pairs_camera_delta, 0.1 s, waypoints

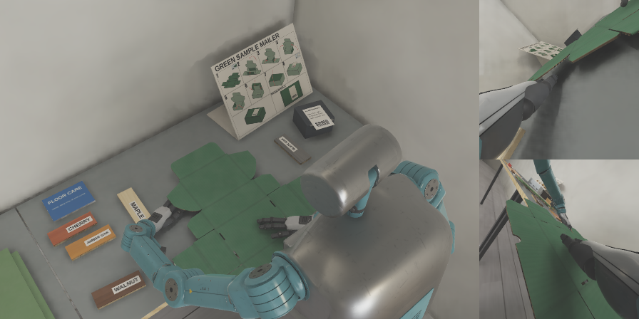R 153 260 1618, -33 57 75, -92 -37 -12, 29, tips 56 104 75, 27 143 97, 4 153 102. L -241 222 1663, 12 38 92, -36 88 -32, 30, tips 55 -104 74, 27 -144 96, 4 -153 102. Base. Camera 2181, 1 -66 -75

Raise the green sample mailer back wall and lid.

R: position x=-14 y=-1 z=+9 rotation rx=+0.5 ry=+3.9 rz=+3.8 grip=-1 thumb thumb_x=-1 thumb_y=+0 thumb_z=+0 index index_x=+0 index_y=+0 index_z=+0 middle middle_x=+0 middle_y=-1 middle_z=+0 | L: position x=+0 y=+0 z=+0 rotation rx=+0.0 ry=-0.1 rz=+0.0 grip=-1 thumb thumb_x=+1 thumb_y=+0 thumb_z=+1 index index_x=+0 index_y=+0 index_z=+0 middle middle_x=+0 middle_y=+0 middle_z=+0 | base forward=+0 left=+0 turn_left=+0.0
